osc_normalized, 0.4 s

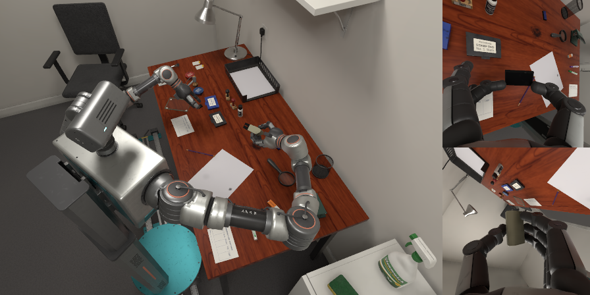R 590 -225 257, 25 85 -46, -82 -6 -56, 25, tips 0 -23 145, 23 15 146, 0 19 145, -23 18 146. L 614 170 180, 17 -63 -76, -51 -71 48, 39, tips 0 33 130, 23 -79 145, 0 -24 130, -23 -78 145. Base. Camera -122 -633 1203, 46 41 -79, 62 -79 -5

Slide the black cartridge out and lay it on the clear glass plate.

[0.000, 0.000, 0.000, 0.000, 0.000, 0.000, 0.85, 0.000, 0.000, 0.000, 0.000, 0.000, 0.000, 0.000, 0.000, 0.000, 0.000, 0.000, 0.000, 0.117, 0.411, -0.086, 0.431, 0.036, 0.001, 0.61, 0.000, 0.000, 0.000, 0.000, 0.000, 0.000, 0.000, 0.000, 0.000, 0.000, 0.000, 0.000, 0.000, 0.000, 0.000]
